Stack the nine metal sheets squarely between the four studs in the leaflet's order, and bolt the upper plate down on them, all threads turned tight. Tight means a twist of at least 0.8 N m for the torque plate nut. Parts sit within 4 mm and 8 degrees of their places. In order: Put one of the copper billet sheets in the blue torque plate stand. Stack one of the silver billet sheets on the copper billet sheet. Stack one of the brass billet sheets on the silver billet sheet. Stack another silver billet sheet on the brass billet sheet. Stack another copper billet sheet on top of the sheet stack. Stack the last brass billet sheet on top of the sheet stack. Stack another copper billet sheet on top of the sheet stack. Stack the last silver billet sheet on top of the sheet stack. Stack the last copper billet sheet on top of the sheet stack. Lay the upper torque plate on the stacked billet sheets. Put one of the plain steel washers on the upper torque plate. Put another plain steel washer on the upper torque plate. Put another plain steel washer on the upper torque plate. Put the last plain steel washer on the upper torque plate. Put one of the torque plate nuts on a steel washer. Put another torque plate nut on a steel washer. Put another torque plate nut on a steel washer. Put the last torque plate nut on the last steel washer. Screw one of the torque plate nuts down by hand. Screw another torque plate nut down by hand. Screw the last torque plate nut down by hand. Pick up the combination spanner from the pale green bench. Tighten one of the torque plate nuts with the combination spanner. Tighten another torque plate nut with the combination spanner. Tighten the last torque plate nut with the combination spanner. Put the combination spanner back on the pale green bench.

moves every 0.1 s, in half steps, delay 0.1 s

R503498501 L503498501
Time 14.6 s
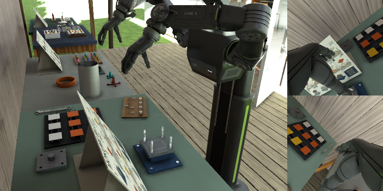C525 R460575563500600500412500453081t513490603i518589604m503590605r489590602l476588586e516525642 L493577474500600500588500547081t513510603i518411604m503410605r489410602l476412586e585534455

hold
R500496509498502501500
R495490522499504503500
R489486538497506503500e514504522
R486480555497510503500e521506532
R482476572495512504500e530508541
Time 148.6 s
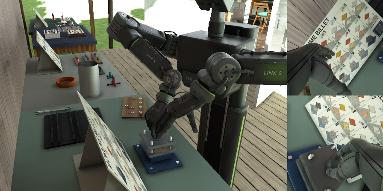C525 R512631448500600500434500425011t513524604i512557606m505538553r492535548l482535543e479547509 L522595398500600500600500508081t513510603i518411604m503410605r489410602l476412586e620555406

Rt500498500i500503500
Rt500491500i501507500m500499504r500499502l500498502
Rt500493500m500500505r500498503l500499502
Rt500495500i500502500m500500505r500499505l500499505
Rm500500505
Rm500499504r500499503
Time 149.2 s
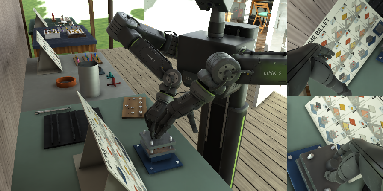C525 R512631448500600500434501425022t513516604i513564606m505537558r492534551l482534546e479547509 L522595398500600500600500508081t513510603i518411604m503410605r489410602l476412586e619555406

Rr500500502l501499502
Rm500500502r500500502
hold
hold
R502480504 L508486494500492500500
R502462504 L519472485500484500500
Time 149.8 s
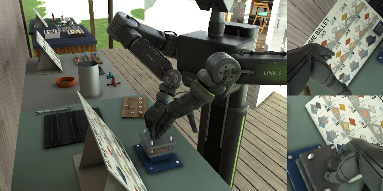C525 R512631448500600501434501425022t513516604i513563606m505537562r492534555l482532550e479547509 L522595398500600500600500508081t513510603i518411604m503410605r489410602l476412586e619555406

R502446504 L533452472500474500500
R502444504 L544438462500468500500
R502458504 L548430456499462498500
L547432454499462498500
L540442462499466498500
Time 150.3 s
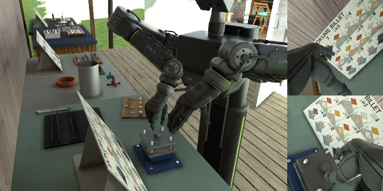C525 R513621449500600500434500425022t513516604i513563606m505537563r492534555l482532550e479542512 L530584391500600500596500528081t513510603i518411604m503410605r489410602l476412586e624553408

L531454471500474500500
L519470485
hold
hold
hold
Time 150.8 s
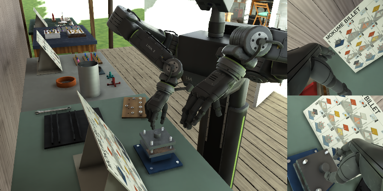C525 R512621449500600500434501425022t513516604i513563606m505537563r492534555l482532550e479542513 L535577385500600501591500542081t513510603i518411604m503410605r489410602l476412586e627552409

hold
hold
hold
L498498505
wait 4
B499501497
B496506488
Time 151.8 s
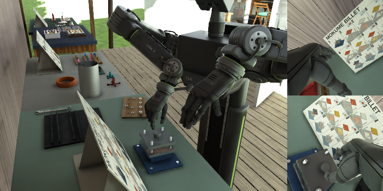C525 R512621449500600501434501425022t513516604i513563606m505537563r492534555l482532550e479542513 L534577386500600500591500541081t513510603i518411604m503410605r489410602l476412586e627551409

B493512475
B489518461
B486524449
B483529438
B482533431
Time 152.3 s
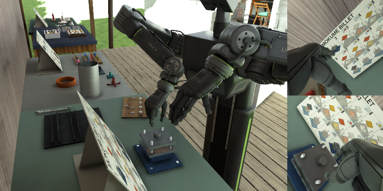C525 R512621454500600500426501433022t513516604i513563606m505537563r492534555l482532550e486542522 L527577390500600500595500532081t513510603i518411604m503410605r489410602l476412586e622551403

B481536425
B480538422
R500500500 B479538421
B480536424
B481534429
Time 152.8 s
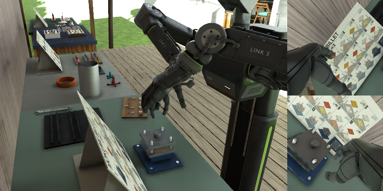C525 R515621468501600500411501455022t513516604i513563606m505537563r492534555l482532550e507542540 L512577402500600501600500505081t513510603i518411604m503410605r489410602l476412586e607551389

B483530436
B486526445
B489520457
B491514469
B495508483
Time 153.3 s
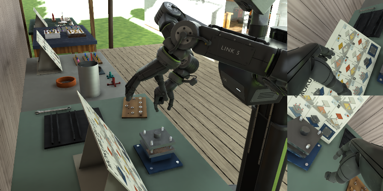C525 R519621479500600500403501476022t513516604i513563606m505537563r492534555l482532550e528542551 L502577414500600501599500483081t513510603i518411604m503410605r489410602l476412586e592551382

L503496505498500501500
hold
hold
hold
hold
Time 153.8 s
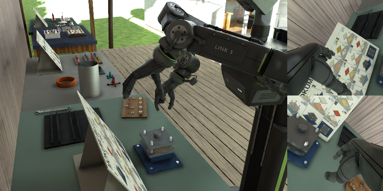C525 R520621480501600500402501478022t513516604i513563606m505537563r492534555l482532550e531542552 L501577417500600500598500480081t513510603i518411604m503410605r489410602l476412586e590551381

hold
Rt500498501i500504501
Rt500490502i500512501
Rt500481501i500520500
Rt500478498i500521497
